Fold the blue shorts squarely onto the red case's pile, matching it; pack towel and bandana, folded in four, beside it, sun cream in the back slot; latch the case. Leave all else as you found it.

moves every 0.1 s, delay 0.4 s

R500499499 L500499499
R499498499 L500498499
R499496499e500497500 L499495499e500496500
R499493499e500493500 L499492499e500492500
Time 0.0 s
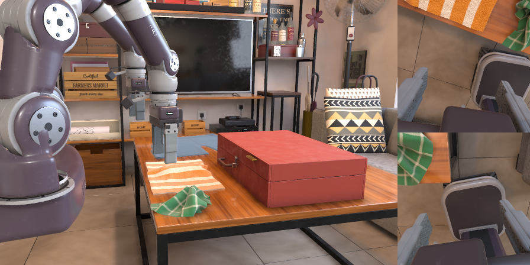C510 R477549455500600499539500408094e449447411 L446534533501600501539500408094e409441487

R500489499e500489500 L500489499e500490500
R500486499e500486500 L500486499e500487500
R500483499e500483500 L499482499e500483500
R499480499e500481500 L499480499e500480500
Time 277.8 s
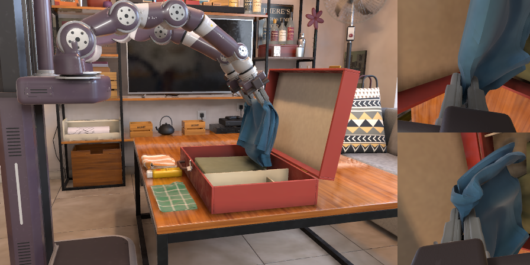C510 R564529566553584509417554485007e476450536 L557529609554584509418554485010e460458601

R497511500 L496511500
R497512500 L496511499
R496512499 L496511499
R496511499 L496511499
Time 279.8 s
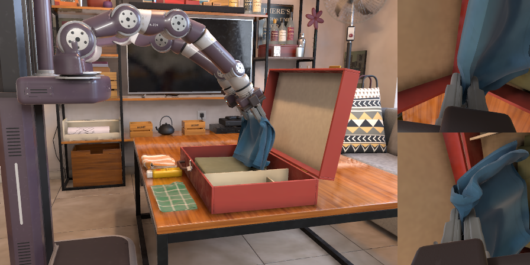C510 R562544565554584509417554485007e477457537 L554544608554584509418555485010e460465601

R488508497501499502500 L488508497499500502500
R484506496501500503500 L484506497499500503500
R482506495500500504500 L482506496499500504500
R482506496500500504500 L482506496498500504500
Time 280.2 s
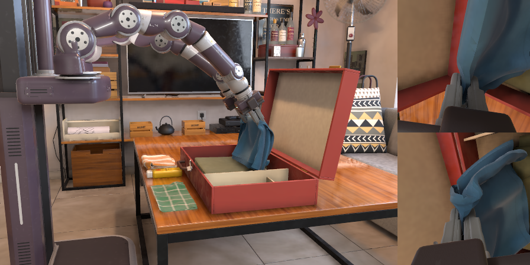C510 R560547565552585510417553485007e477458537 L552548608553584509417554485010e460466600

R483506496501500504500 L482506496498501503500
R483505496500500504500 L482505496499501504500
R482506496500500504500 L482505496499500504500
R482505496500499503500 L483505496499500504500
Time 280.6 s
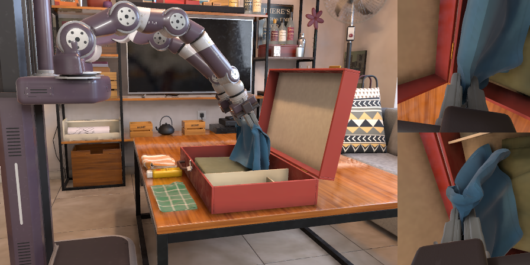C510 R553551563548587511414549485007e476456536 L546551606549587507415549484010e459463600

R482505496500500504500 L483505496499500504500
R483505496500500504500 L482506495499500504500
R483507496499500504500 L483507496499500503500
R483509496499500504500 L484508496499500503500
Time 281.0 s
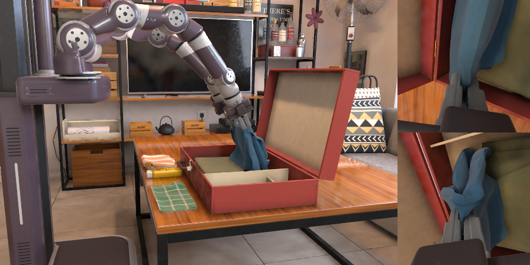C510 R546554562543589512412545485007e475454536 L538554605544589505412545483010e458460600

R484509497500500503500 L483510496499500504500
R483510496500500503500 L484509496499500503500
R483510496500499503500 L484509496499500503500
R485508497500499503500 L484509497499500503500
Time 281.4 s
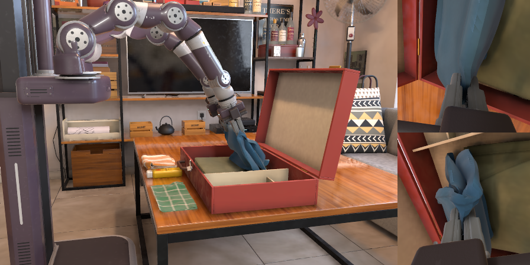C510 R539557560538592511409539484007e474452536 L531557603540592504410540483010e456458600

R490505498 L490505498499500502495
hold
R498499500500500501500
hold
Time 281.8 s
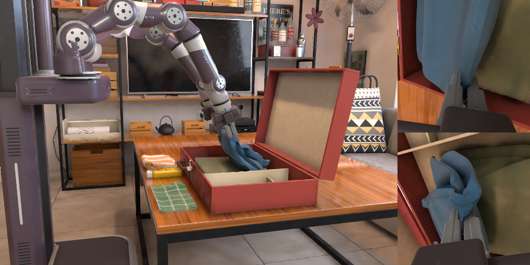C510 R532562558534593511408535484007e474452536 L524562601535594503408535482009e456458599

hold
hold
hold
R494504498 L494504499
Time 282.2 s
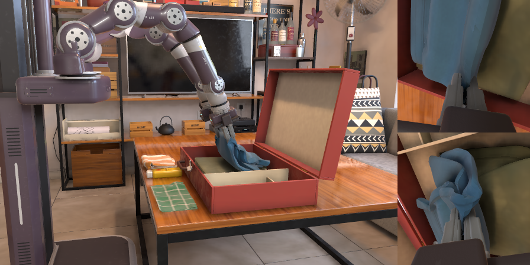C510 R531563558532594511407534483007e474452536 L523563601534594502408534482008e456458599

R489509497500500501500e501503500 L489509497500500501500e497507499
R487510497500500502500e502504502 L487510497500500502500
R487510497500500502500 L487509497499500502500
R487510498500500502500 L487510497
R487510498500500502500 L488510497499500501500
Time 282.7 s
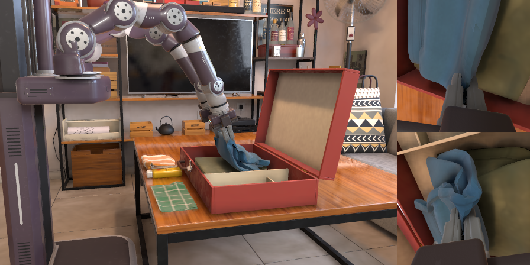C510 R529564558532594511407533484007e474453536 L521565601534594502407533482008e455458599

R487510497500500502500 L488510497500500502500
R487511497500500502500 L487511497500500502500
R488511498 L488511498499500502500
R489511498500500501500 L489510498
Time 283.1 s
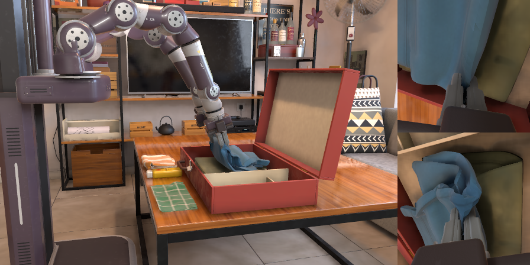C510 R524569557529595511406531484007e474454536 L516569600531595501407531482008e454460599

R490510498499500502500 L490510498500500501500
R489510498 L490511497500500501500
R489511498500499501500 L489511497499500502500
R490511498500499501500 L490510498
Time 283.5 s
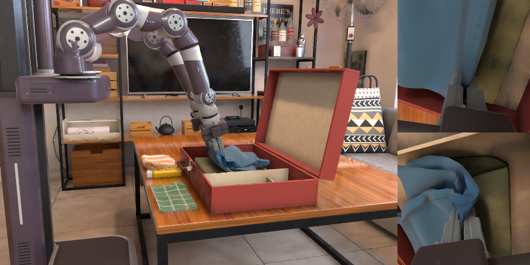C510 R519574555527596511406528483007e475457537 L511575599528596500406528482008e454462598

R491509498 L492509498500499501500
R493506499500500501500 L493507498
R494505499499500501500 L494505499
R494505499499499501500 L494505499499500501500
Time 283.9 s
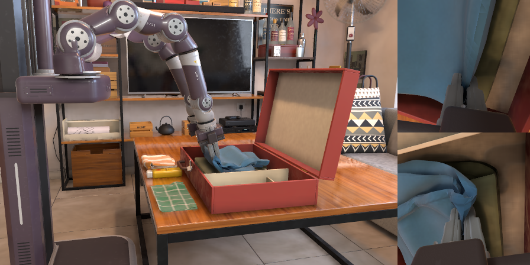C510 R515580555524596511405526482007e475460537 L507580598526596500405526481008e454465598

R493506499 L494505498
R494505499500500501500 L494505498500499501500
R495503499 L495503499
L498500500500500500500
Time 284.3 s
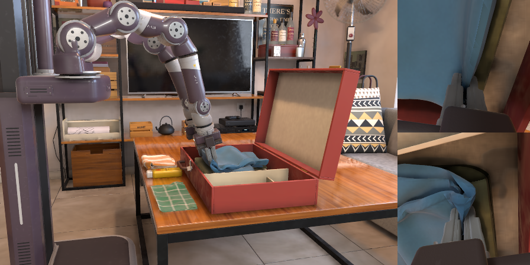C510 R513583554523597510405524482007e475463538 L504583597525597500405525481008e454467597

hold
L499500500
L498500500
R496500501499499502500 L495499500500499502500
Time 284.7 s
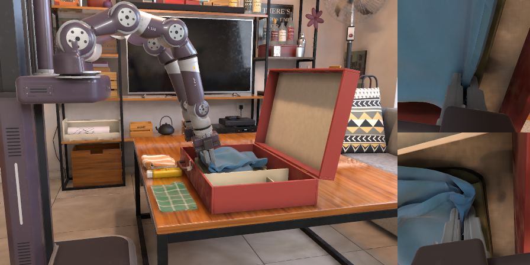C510 R511585554522597510405524482007e475464538 L503585597524597500405524480008e454469597

R494500501498498504500 L492499500500498504500
R492500501497498504500 L490500500500498505500
R491500501498498504500 L489500500499498505500
R492499502498498504500 L490500500499498505500
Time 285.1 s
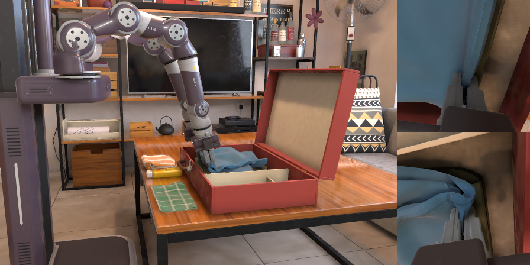C510 R511585554522597510405524482007e475464538 L502585597524597500405524480008e454469597

R493500502498498505500 L491500500500498505500
R496500501 L494499500
L497499500500500501500
hold
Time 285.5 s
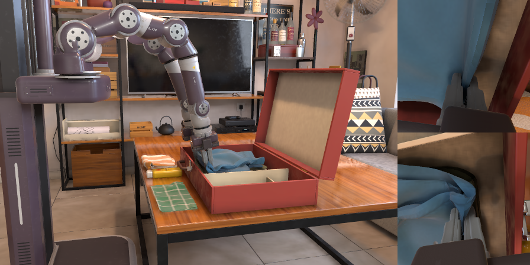C510 R508585554516598507404517478007e475464539 L498585597518598499404517477008e454468597

hold
R499499500499500500505 L500499500500500500509
R500499500499500500509 L500499500500500500510
R501499501500500500500 L500499500500500500505
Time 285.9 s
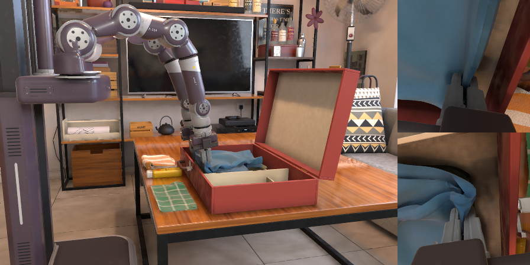C510 R507585554513599506404514476007e475464540 L497585597514599500404514476008e454468597

R501499500500500500508 L501499500500500500505
R501499500 L501499500
R501497500 L500497500
R499491500 L499491500
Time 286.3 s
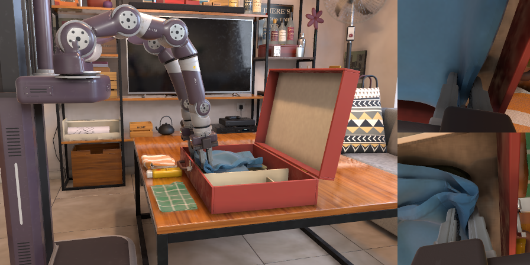C510 R507585554513599506404514476016e475464540 L497585597514599500404514476018e455468597

R498484500 L498485500
R498481500500500501500 L498481500500500501500
R498482499500500501503 L498481500500500501503
R498482499500500501500 L499482499500500501500
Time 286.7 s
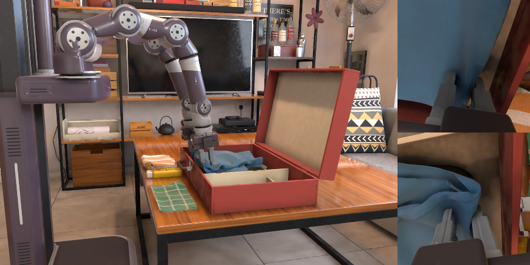C510 R508584554513599505404514476024e475464540 L497585597514599500404514476023e455467597

R498481500499500501504 L498481499500500501503
R499476500 L498476500500500501500
R499471500500500501504 L499471500500500501503
R499468500500500502500 L499469500500500502500
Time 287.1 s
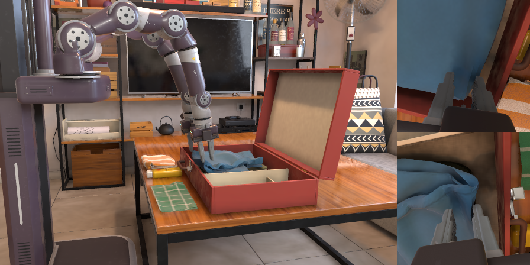C510 R507577554512599506404513476027e474457539 L496577597513599500404513476026e453461597

R499468500499500502503 L499468499500500502504
R499468500 L500468500
R499468500499500501504 L500468500500500501503
R499468500 L499469500500500502500
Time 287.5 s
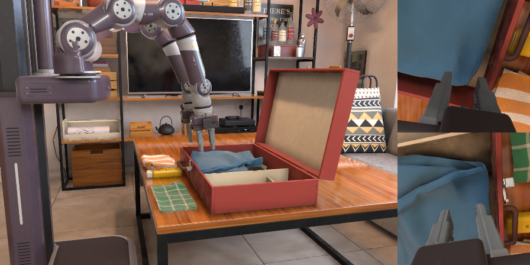C510 R507566554511599505404512476033e472448538 L496566597512599500404512476032e451452597

R499471500499500501500 L499471500
R499482500 L500481500
R499494500500500501500
hold
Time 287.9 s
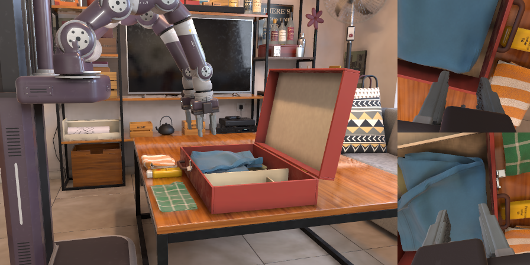C510 R506552554509600504403510476040e468437537 L496552597511599500403510476039e448441597

hold
hold
hold
R507510501501500499493 L507510501500500499494
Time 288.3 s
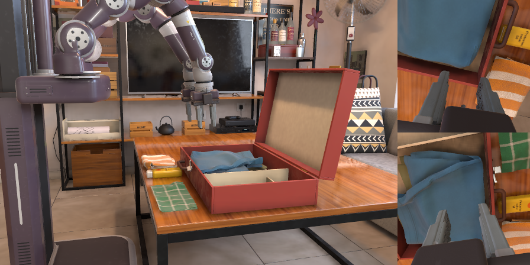C510 R506546554508600504403509476040e465431535 L496546597509600500403509476039e445436597

R515521503501501497487 L516521504500500497487
R519526505501501497500 L520526505500501497500
R519525505502501497493 L520525505501501496494
R518524504502501496500 L519524505501501495500
R517524504502501495494 L519524505500501495493
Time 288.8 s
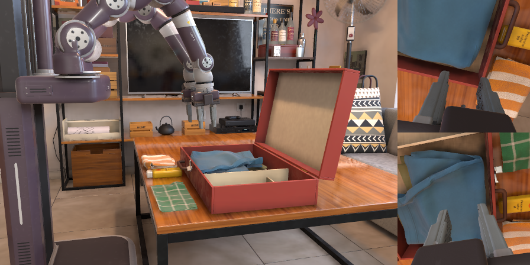C510 R507547555509600504403509476033e467433535 L497547597510600500403509476039e446438598

R518524505502501496500 L520524505500501496500
R518524505502501496500 L519524505501501496500
R514523503 L514524504501500496500
R510522502501500497500 L510522502
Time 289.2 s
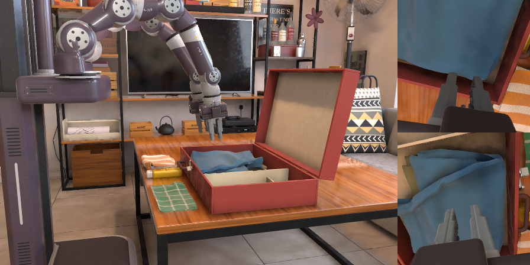C510 R516559557513599506403514478020e472445537 L506559599514599500403514478020e452449599

R508521502 L508520502500500497500
R507521502501500498500 L508520502
R508521502501500498500 L508521502500500498500
R507519501501500498500 L507520502500500498500
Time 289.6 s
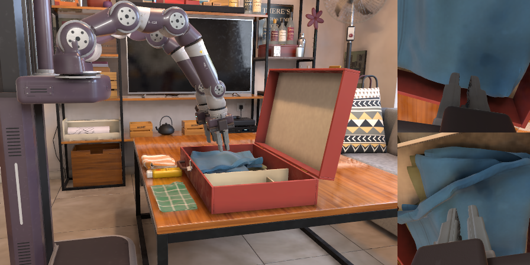C510 R523570558517598508404518479014e476457538 L514570601519598500404518479013e457462600

R504511500 L504512501500500498500
hold
R499499500500500499500
hold
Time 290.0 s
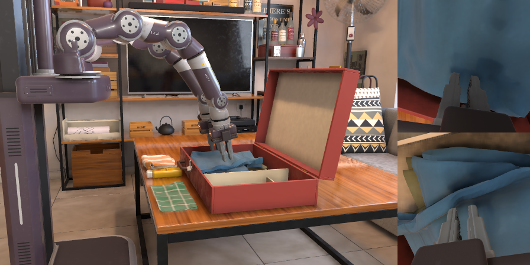C510 R527580559519598509404521479014e478468538 L518580602521598500404520479013e458472600

hold
R500502500 L500502500
R500505500 L500505500
R500506500 L500507500
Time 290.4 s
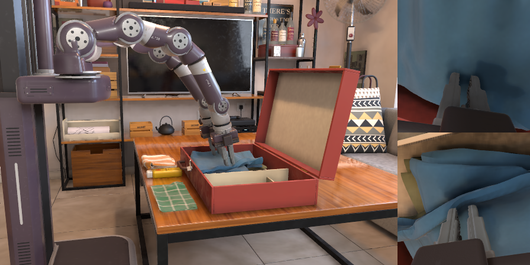C510 R528583559520597509405522479014e478471538 L519583602522597500405522479013e459476600

R500506500 L500507500
R500507500 L500506500
R500507500 L499507500
hold
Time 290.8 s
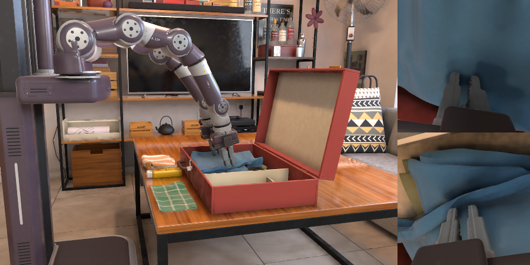C510 R528584559520597509405522480014e478472538 L519584602522597500405522479013e459477600

hold
hold
R500502500 L499503500
R500500500 L500501500
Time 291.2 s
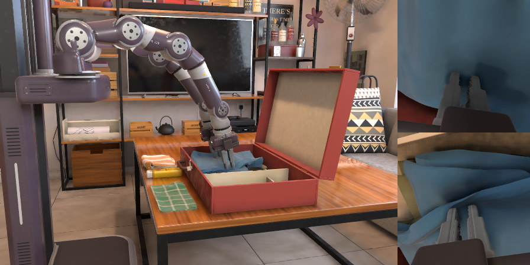C510 R529586559521597509405522480014e478475538 L520586602523597500405522479013e459480600

R502500501 L502501501
R504500501 L504501501
R505501501 L505501501
R505501501 L505501501
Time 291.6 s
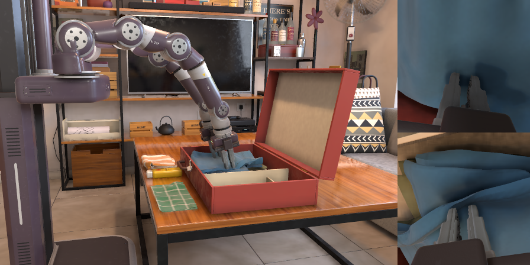C510 R529586559520597509405522480015e478476538 L520586602522598500405522479013e459480600

R505500501 L505501501
R505501501 L505501501
R504501501500500499497 L503501501
R501501500500500499509
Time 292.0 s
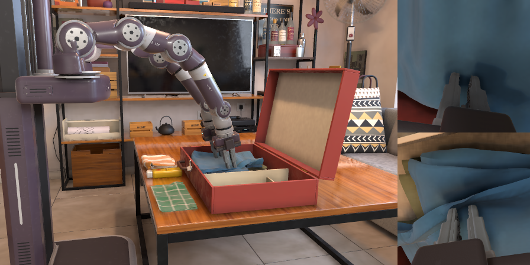C510 R531586560520598509405522480015e478476538 L521586603522598500405521479013e459481601

R500500500
hold
hold
hold
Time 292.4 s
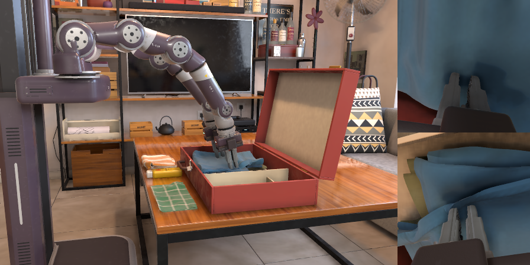C510 R532586560521597509405522479012e478478538 L523586603522598500405521479014e459483601

R502501501 L502501501501500499500
R504501501 L505501501
R505500501 L506501501500500499500
R506501501501500499500 L506501502500500498500
R506501501 L505502502
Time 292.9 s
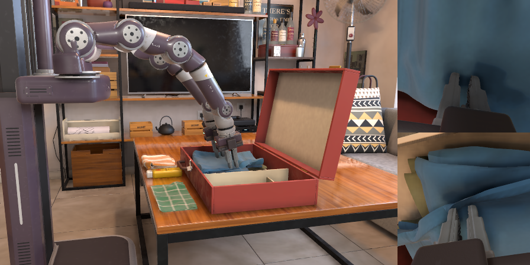C510 R533586560521597509405522480014e478478538 L523586603522598500405522479014e459483601

R505500501 L504501501
R503501501500500499500 L503501501
hold
hold
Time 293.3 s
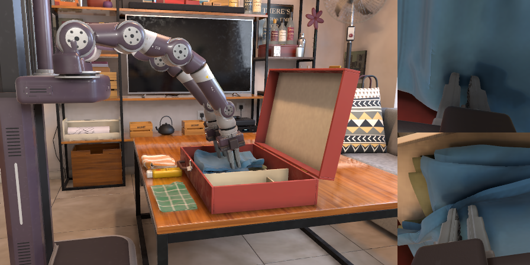C510 R535586561521597509405523480014e479480537 L525586604523597501405523479014e460484601

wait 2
R500495499 L500496500
R500490499 L500491500
R500487499 L500488500
R499486500 L499486500
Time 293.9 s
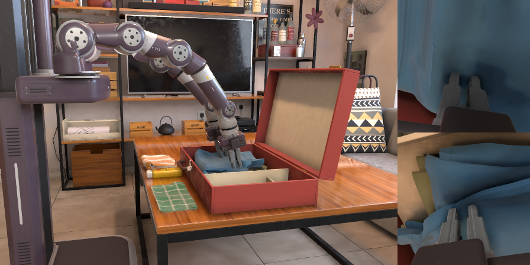C510 R536586561522597509405523480014e479481537 L526586604523597501405523479014e460485601

R499485500 L499485500
R498485498500500500507 L500486500500500499500
R491481492499500502500 L503486498500500498500
R484476487498500503506 L505486496500500497500
